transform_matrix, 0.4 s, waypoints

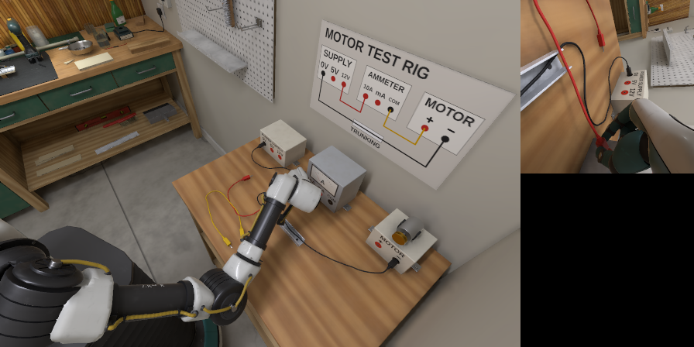R 627 -413 49, 54 -29 -79, 47 88 -1, 2, tips 16 35 124, 16 59 125, 7 44 66, -10 42 58, -22 41 53. Base. Camera 88 -530 767, 57 30 -76, 43 -90 -3
matrix: -0.695 0.470 0.544 0.627 0.367 0.882 -0.294 -0.413 -0.618 -0.005 -0.786 0.049; gripper: 0.002; thumb: 0.016 0.035 0.124; index: 0.016 0.059 0.125; middle: 0.007 0.044 0.066; ring: -0.010 0.042 0.058; little: -0.022 0.041 0.053
base: 0.000 0.000 0.000

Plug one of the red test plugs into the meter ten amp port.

matrix: -0.695 0.471 0.544 0.635 0.366 0.882 -0.295 -0.417 -0.619 -0.006 -0.786 0.049; gripper: 0.000; thumb: 0.016 0.040 0.123; index: 0.017 0.054 0.124; middle: 0.006 0.044 0.066; ring: -0.011 0.042 0.058; little: -0.021 0.041 0.052
